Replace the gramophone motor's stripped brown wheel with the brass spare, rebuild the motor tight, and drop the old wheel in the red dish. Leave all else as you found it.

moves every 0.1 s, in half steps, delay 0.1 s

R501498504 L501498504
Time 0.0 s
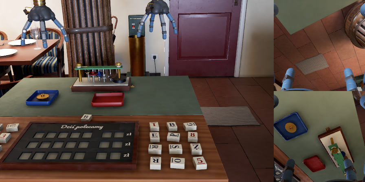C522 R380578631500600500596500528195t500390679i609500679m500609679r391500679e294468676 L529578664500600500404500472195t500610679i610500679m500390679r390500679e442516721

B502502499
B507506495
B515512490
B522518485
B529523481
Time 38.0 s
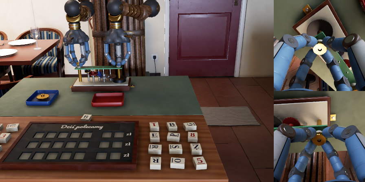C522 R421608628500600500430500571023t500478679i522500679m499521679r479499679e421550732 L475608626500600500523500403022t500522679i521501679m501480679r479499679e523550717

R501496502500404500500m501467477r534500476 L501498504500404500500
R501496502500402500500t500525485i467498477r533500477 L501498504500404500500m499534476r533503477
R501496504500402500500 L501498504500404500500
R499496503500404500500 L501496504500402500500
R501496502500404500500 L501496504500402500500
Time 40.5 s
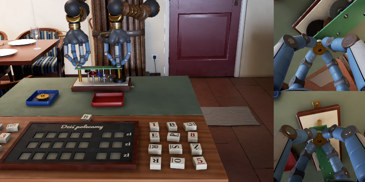C522 R422608628500600500579500561021t500480679i520500678m500520678r480500678e413551731 L475608625500600500400500491021t500521679i520500678m500480679r479499678e523550718

R501496502500402500500 L499496504500404500500
R501496502500416500500 L499496504500416500500
R501496504500452500500 L499496504500452500500
hold
hold
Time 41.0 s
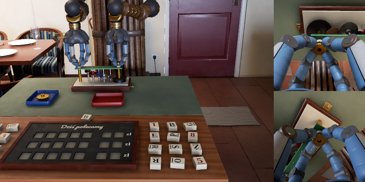C522 R422608628500600500524500597021t500480679i520500678m500520678r480500678e412551731 L475608626500600500428500431021t500521679i520500678m500480679r479499678e523550718

R501496502500500500500t500522487i470497480m501470480r530499480 L499496504500500500500t500478487i470499480m498532478r530503480
Rt500510495i485498492m500486492r514499492 Lt500490495i485500493m499515492r514502493
Rt500499500i500500501m500499500r500500501 Lt500501500i500500501m500500501r500500501
R501496502500508500500t500499500i501500500m500501500r499500500 L499498504500508500500i501500500m500499500r499500500
R501496502500542500500t500499500i501500500m500501500r499500500 L499498504500542500500t500501499i501500499m500498499r498500499
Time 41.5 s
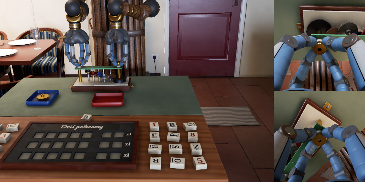C522 R422608628500600499524501597024t500478679i522500679m500522679r478500679e412551731 L475608626500600500428500431024t500523680i522500680m501479680r478499679e523550718

R499498503500578500500t500499499i501500499m500502499r498500499 L501500502500580500500t500501499i501500498m500498499r498500499
R499500503500594500500t500497499i503500499m500503499r497500499e510500497 L501500502500596500500t500503499i502500498m500497499r496500499
R501500502500596500500t500494499i506500499m500506499r494499499 L501498502500596500500t500506499i505501499m500493500r494500500
R501498502500596500500t500494500i506501500m500507500r493499500 L501498502500596500500i506501500m500492500
R503498503500596500500t500496500i504500500m500504500r495499500 L501498502500598500500t500503500m500495500r497501501
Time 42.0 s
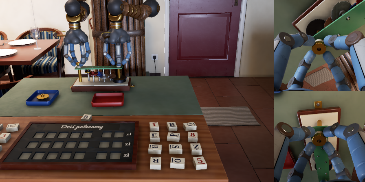C522 R421608628500600500584501554034t500473678i526500678m500526678r473500678e413551731 L475608626500600500400500499034t500528678i527500678m500474678r474499678e523550718

R501498502500598500500t500499501m500501501r499500501 L501498502500596500500i502500501m500499501
R501498502500598500500t500501500 L501498502500596500500t500499501i499500501
R501498502500596500500 L501498502500596500500i499500500m500501500
R501500502500596500500 L501498502500596500500
R501500502499596498500 L501498502500596500500
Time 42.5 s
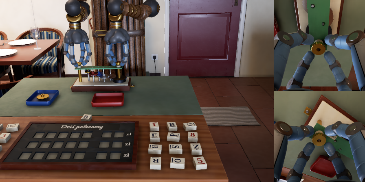C522 R422608628499600500594501466038t500471679i529500678m500529679r471500679e414551731 L475608626500600500439500579038t500529679i529500679m500471679r471500679e523550718

R501498502499596498500 L501500502500596500500
R501498502500596500500 L501500502500596500500
R501498502500596500500 L501498502500596500500
R501498502500596500500 L500498500500596500500
R501498502500596500500e510500497 L500498500500596500500
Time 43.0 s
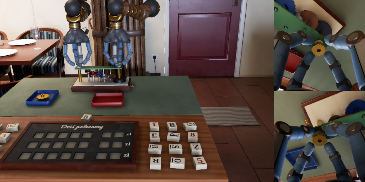C522 R422608628500600500530500405038t500471679i529500678m500529679r471500679e415551731 L475608626500600500525500597038t500529679i529500679m500471679r471500679e523550718

R501498502500596500500 L501498502500596500500
R501498502500598500500 L501498502500596500500
R501498502500596500500 L501500502500596500500
R499500503500596500500 L501500502499596498500
R499500503500596500500 L501498502499596498500
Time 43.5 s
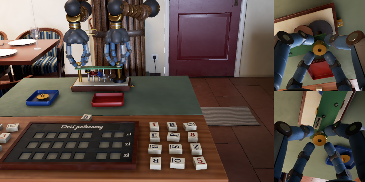C522 R422608628500600501443501418038t500471679i529500678m500529679r471500679e416551731 L475608626500600501592500539038t500529679i529500679m500471679r471500679e523550717

R501498502500596500500 L501498502500596500500
R501498502498596501500 L501498502500596500500
R501498502498598501500 L501498504500596500500
R503498501500596500500 L501498504500596500500
R501498502500596500500e512498498 L501500502500596500500
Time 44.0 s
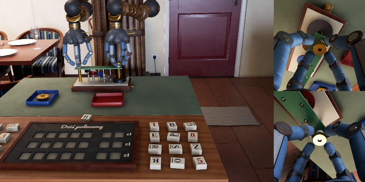C522 R422608628500600500400500496038t500471679i529500678m500529679r471500679e418551731 L475608626501600500587500451038t500529679i529500679m500471679r471500679e523550717

R501500502500596500500 L501500502500596500500
R501498502498596501500 L501498502500596500500
R501498502498596501500 L501498502500596500500
R501498502500596500500 L501498502498596501500
R501500502500584500500 L501498502498584501500
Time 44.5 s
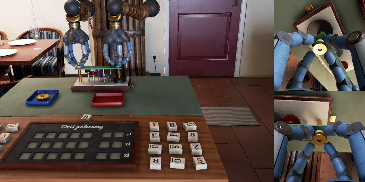C522 R421608628500600500436500577038t500471679i529500678m500529679r471500679e421550731 L475608626501600500514500401038t500529679i529500679m500471679r471500679e523550717

R499500503500548500500 L501500502500548500500
L501500502500516500500
R501498502498502501500
hold
hold
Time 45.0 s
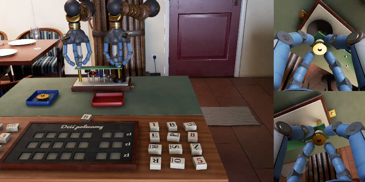C522 R422608628500600500462500593038t500471679i529500678m500529679r471500679e422550732 L475608626500600500483500401038t500529679i529500679m500471679r471500679e523550718

R501496502500498500500t500504500i497500501m500496500r504500500 L501496502500498500500t500495500i497500500m500504500r503500500
Rt500505500i496500501m500495500r505500500 Lt500494500i496500500m500505500r505500500
R500496500t500505500i496500500m500495500r506500500 L501496502t500494499i496500500
R501498502500502500500t500505500i494500500m500495500r506500500 L501498502500502500500t500494500i495500500m500505500r505500500
R501498502t500505500i494500500m500495500r506500500 Lt500499499i495500500m500505500r505500500
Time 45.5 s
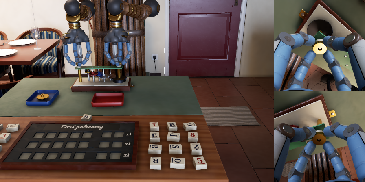C522 R421607628500600500462500592028t500476679i526500679m500524679r476500679e422550731 L475607626500600500484500401028t500524679i525500679m500476679r476500679e523550718

R501498502500492500500t500501500m500495500r506500500 L499498503500494500500i495500500m500505500r505500500
R501498502500458500500t500501499i498500499m500498499r502500499 L499498504500458500500i495500500m500506500r500500499
R501500502500422500500t500507496i490500494m500490494r511500494 L501498502500422500500t500495498i495500497m499505497r505500497
R501500502500406500500t500514493i482500490m500482490r519501489 L501500502500406500500t500488495i487499492m499512492r513500492
R501498502500404500500t500517491i476499486m501476486r524501485 L501500502500404500500t500482492i479499487m499520487r522501488
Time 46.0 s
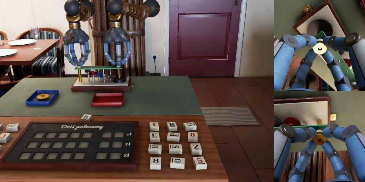C522 R422607628500600500429500571024t500478679i522500679m500521679r479499679e421550731 L475607626501600500522500403024t500523679i522501679m500479679r477500679e523550717

R501498502500404500500 L501498502500404500500t500482491i478499487m499522487r524501487
R499498503500402500500 L501496502500404500500
R501496502500402500500 L501496504500404500500m500522487
R501496502500404500500 L501496504500402500500t500484491r523502487
R501496502500404500500 L501496504500402500500
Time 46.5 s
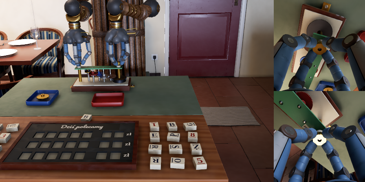C522 R422607628500600500401500487022t500479678i521501679m500521679r480500679e418551731 L475607626500600500591500458022t500521679i520500678m500480678r479499678e523550717

R501496502500404500500 L501496504500404500500
R501496502500402500500 L501496504500404500500
R501496502500402500500 L501496504500404500500
R501496502500404500500 L501496504501404502500
R501496502500404500500i477498486r523501486 L501496504501404502500
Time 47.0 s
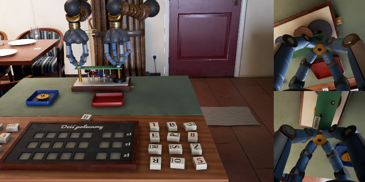C522 R421607628500600500450500413022t500479678i521500679m500521679r480500679e416551731 L475607626501600500588500547022t500521679i520500678m500479678r479499678e523550717

R501496502500404500500 L501496504500404500500
R501496504500404500500 L501496504500404500500
R501496504500402500500e501500497 L501496504500402500500
R501496504500402500500 L501496504501402502500
R501496504500404500500 L501496504501404502500
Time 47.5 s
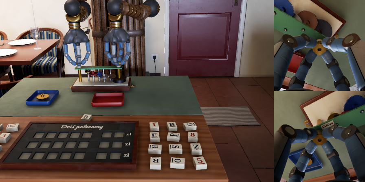C522 R421607628500600500539500408022t500479678i521500679m500521679r480500679e415551731 L475607625500600500516500599022t500521678i521500678m500479678r479499678e523550717

R503498503500404500500 L501496504500404500500
R501500504500404500500 L501496504500404500500m499523486r523504487
R501498504500402500500 L501496504500404500500
R501498504498402501500 L501496504500404500500
R501498504498404501500 L501498504500404500500
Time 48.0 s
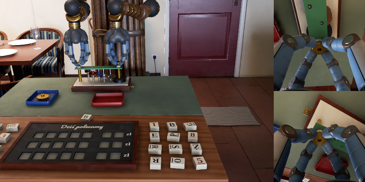C522 R421607628500600500597500475022t500479678i521500679m500521679r480500679e414551731 L475607625500600500432500573022t500521679i521499678m500480678r479500678e523550717

R501498504501404502500 L499498504500404500500
R501498504501404502500 L499498504500404500500
R499500504500404500500 L501498504500404500500
R501498504500404500500 L501498504498404501500
R501498502500404500500 L499498504498404501500
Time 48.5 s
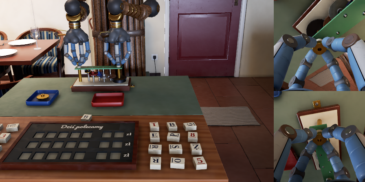C522 R422607628500600500579500561022t500479678i521500679m500521679r480500679e413551731 L475607626500600500400500491022t500521679i521500678m500480678r479500678e523550717

R499498503500402500500 L499498504500404500500
R499498503500414500500 L499498504500416500500
R501494502500452500500 L499496504500452500500
L499494504
R501494502t500515492i478498487m500478487r522501487 L501494502
